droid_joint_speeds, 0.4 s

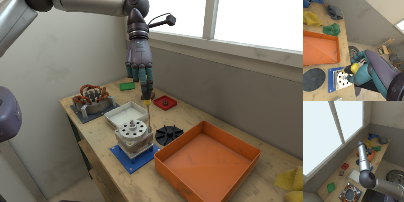R joints -21 60 -75 81 26 75 79, 508 -249 1126, 4 8 -100, -58 -81 -9, 45, tips 15 17 125, 24 77 125, 6 76 125, -10 40 66, -21 40 59. Torso joints 800. Base. Camera 221 -652 1360, 51 69 -51, 78 -62 -5

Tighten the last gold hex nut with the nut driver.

[0.35, -0.82, 0.73, 0.45, -0.09, -1.06, -2.04, 0.53, 0.000, 0.000, 0.000, 0.000, 0.000, 0.000, 0.000, 0.000, 0.000, 0.000, 0.000, 0.000, 0.000, 0.000, 0.000, 0.000, 0.000, 0.000, 0.000]
